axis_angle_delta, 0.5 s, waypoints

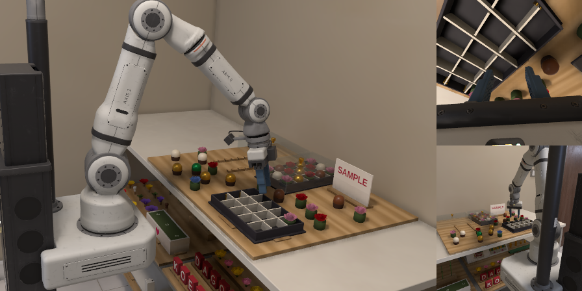R 483 -124 871, 16 -17 -97, 71 71 0, 50. Base. Camera -265 -1177 1404, 46 83 -31, 88 -47 6

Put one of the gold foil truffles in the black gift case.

position: 0.4 19.8 -0.3; rotation: 0.74 0.68 -0.01 12.9
base: 0.0 0.0 0.0
